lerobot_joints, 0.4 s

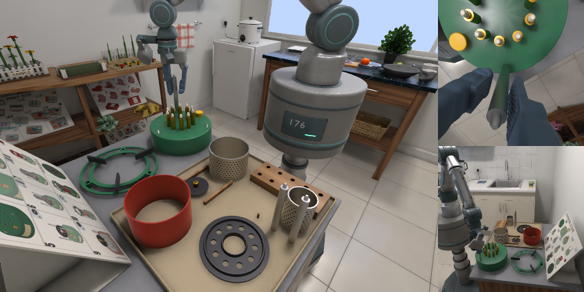R joints 63 36 106 0 37 94, 270 -476 157, -1 0 -100, 39 -92 -1, 25. Torso joints 272. Base. Camera 917 19 454, -75 -35 -56, -43 90 2
{"j1.pos": 63.2, "j2.pos": 36.5, "j3.pos": 106.3, "j4.pos": -0.3, "j5.pos": 37.4, "j6.pos": 93.9, "grip.pos": 27, "t1.pos": 272.2, "forward.pos": 0.0, "left.pos": 0.0, "turn_left.pos": 0.0}

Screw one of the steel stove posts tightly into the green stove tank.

{"j1.pos": 62.3, "j2.pos": 36.0, "j3.pos": 107.2, "j4.pos": 0.2, "j5.pos": 37.0, "j6.pos": 38.8, "grip.pos": 27, "t1.pos": 272.2, "forward.pos": 0.0, "left.pos": -0.1, "turn_left.pos": 0.0}
